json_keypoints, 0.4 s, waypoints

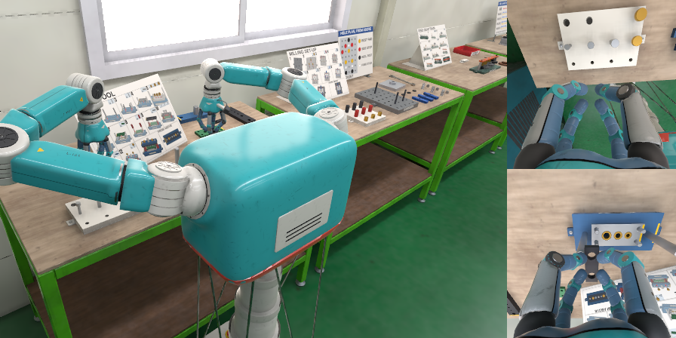R 460 -143 175, 0 0 -100, 72 70 0, 22, tips 0 -17 122, 19 0 122, 0 19 122, -18 0 122. L 401 292 215, 1 0 -100, 65 -76 0, 19, tips 0 16 123, 16 0 123, 0 -16 123, -16 0 123. Base. Camera -568 603 801, 62 -58 -53, -65 -75 7
{"right": {"points": [460.4, -143.4, 294.5, 444.8, -158.1, 174.6, 475.2, -128.7, 174.5], "thumb": [0.0, -17.0, 122.2], "index": [18.6, 0.0, 122.2], "middle": [0.0, 18.7, 121.7], "ring": [-17.7, 0.0, 121.9]}, "left": {"points": [400.2, 291.4, 334.9, 413.9, 277.1, 214.9, 388.8, 306.4, 214.8], "thumb": [0.0, 15.8, 123.1], "index": [16.1, 0.0, 123.2], "middle": [0.0, -16.1, 123.3], "ring": [-15.7, 0.0, 122.9]}, "base": [0.0, 0.0, 0.000]}

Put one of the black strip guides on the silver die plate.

{"right": {"points": [460.3, -131.8, 254.7, 450.1, -141.3, 134.8, 469.5, -122.1, 134.7], "thumb": [0.0, 3.5, 109.8], "index": [-10.4, 2.0, 103.2], "middle": [0.0, -9.2, 103.3], "ring": [10.3, 3.0, 103.9]}, "left": {"points": [400.2, 291.1, 334.9, 413.8, 276.9, 215.0, 388.9, 306.0, 214.8], "thumb": [0.0, 15.0, 123.1], "index": [16.1, 0.0, 123.1], "ring": [-15.8, 0.0, 122.9]}}
